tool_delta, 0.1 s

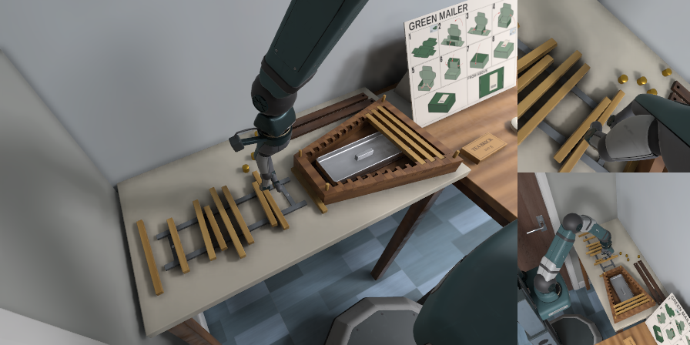R -9 524 372, 20 82 -54, -32 57 76, 0, tips 38 61 108, 20 42 64, 5 48 120. Base. Camera 594, -7 78 63, 100 9 0

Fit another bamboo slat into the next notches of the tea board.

R550502509500501499500t500500500i500499500m500500500 B500500500
